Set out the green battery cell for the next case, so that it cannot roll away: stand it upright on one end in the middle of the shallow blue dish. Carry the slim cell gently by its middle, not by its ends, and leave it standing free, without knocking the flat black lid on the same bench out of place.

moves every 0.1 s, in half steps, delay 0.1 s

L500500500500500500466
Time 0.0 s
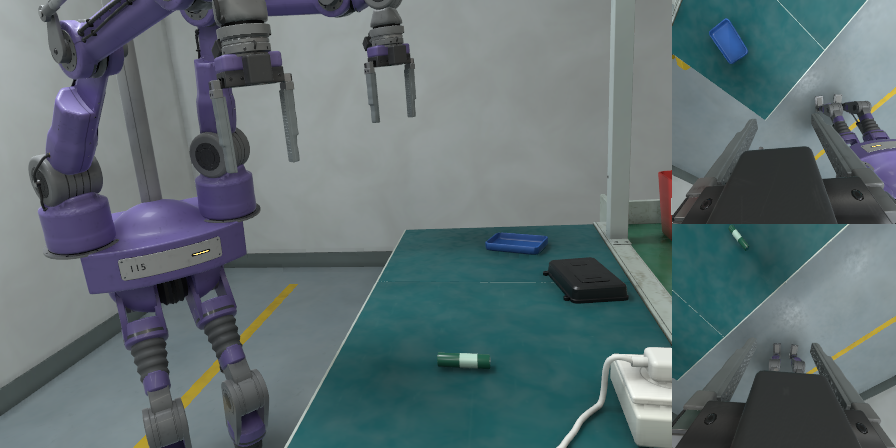C515 R471526427500600500412500452080e391473492 L528522526500600500412500453080e431447563

R497500497 L499504483499498498500
R491500491500502500500 L498510457496494495500
R484500481500504500500 L496516429494490492500
R475500470500508500500 L493520409491486491500
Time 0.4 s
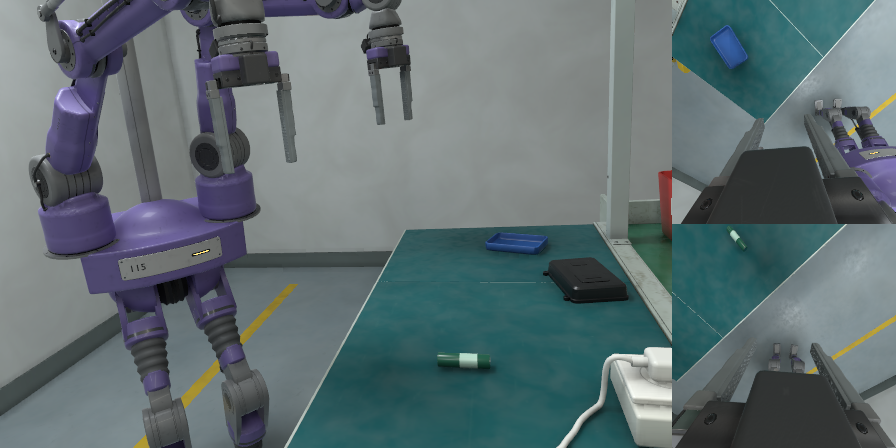C515 R470526426500600500412500453080e391473491 L528523519502600498414501450052e432447563

R464500460500510500500 L490522399490484489500
R455500455500510500500 L490524397490484487500
R448500449500512500500 L490524397488484488500
R442500445500514500500 L490526397488484488500
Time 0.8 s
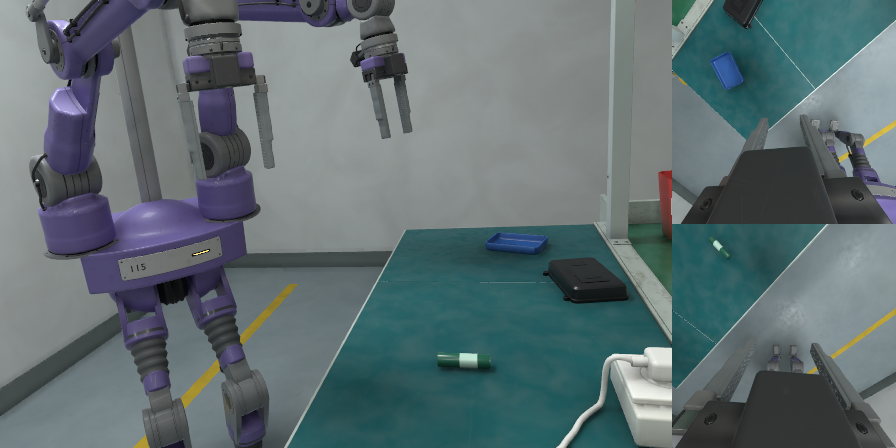C515 R462526417500600500408500460080e388473489 L526528498512599493420505440046e434448561

R438500443500516500500 L488528398490484487500
R435500444500516500500 L488528398490484487500
R433500445500514500500 L489528399489484490500
R432500448500514500500 L489528399489484490500
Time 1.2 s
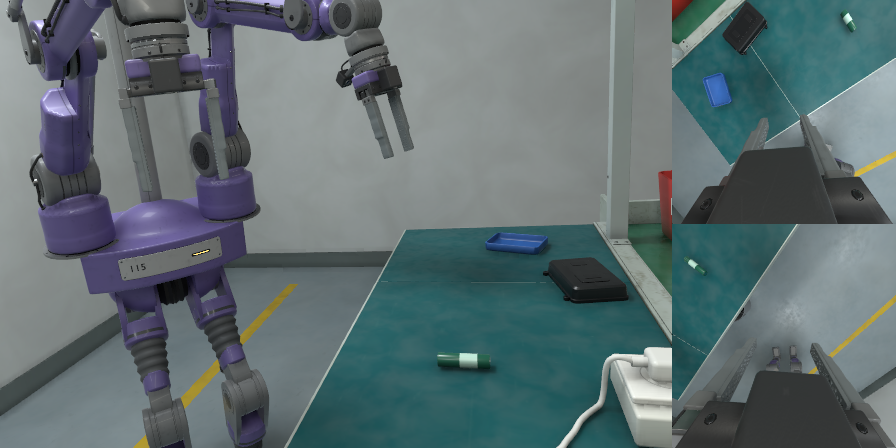C515 R448525405500600500404500471080e384473484 L524534475522597488429507430046e437450556

R434500453500514500500 L489532399490484487500
R439500458498514501500 L489534399490484487500
R446502464498512501500 L489534401488484488500
R453500471500510500500 L492534402489484490500
